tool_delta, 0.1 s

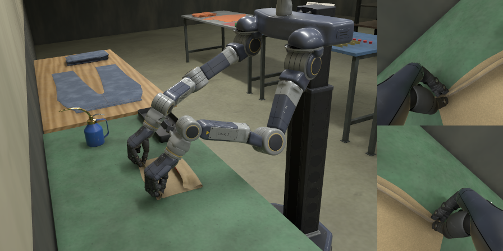R -223 661 1168, 0 100 -1, -92 -1 -38, 0, tips 15 39 125, 25 51 126, 6 53 126, -10 41 66, -21 39 59. L -142 661 970, -1 100 0, 92 1 39, 0, tips 15 -37 125, 24 -51 126, 7 -54 126, -10 -41 66, -21 -39 59. Base. Camera 676, -3 41 91, 100 6 0

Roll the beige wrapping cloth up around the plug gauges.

R499497502501500500500t500508499i499497499m500494499r500500499l500500500 L499504503499500500499t500493500i500505498m500506500r500500499l500500500 B500500500
